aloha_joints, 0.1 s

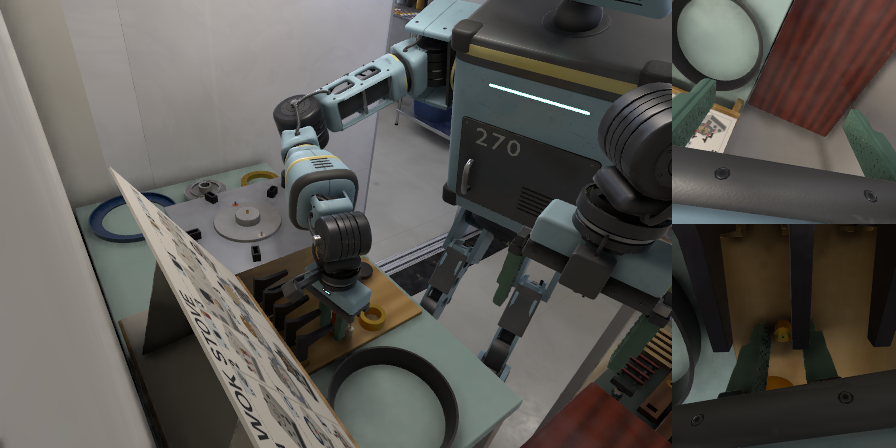R joints 89 25 -86 86 70 -83 -115, 509 -109 826, 1 0 -100, -5 -100 0, 26. L joints 125 36 -92 91 102 -97 55, 520 192 1098, 0 0 -100, 0 100 0, 110. Torso joints 456. Base. Camera 912 192 1426, -64 -50 -59, -66 75 8
[2.181, 0.637, -1.601, 1.595, 1.778, -1.686, 0.966, 1.00, 1.547, 0.430, -1.503, 1.504, 1.226, -1.456, -2.005, 0.23, 0.456, 0.000, 0.000, 0.000]

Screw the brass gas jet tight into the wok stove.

[2.181, 0.637, -1.601, 1.595, 1.778, -1.686, 0.967, 1.00, 1.544, 0.436, -1.501, 1.512, 1.222, -1.449, -2.003, 0.00, 0.456, 0.000, 0.000, 0.000]
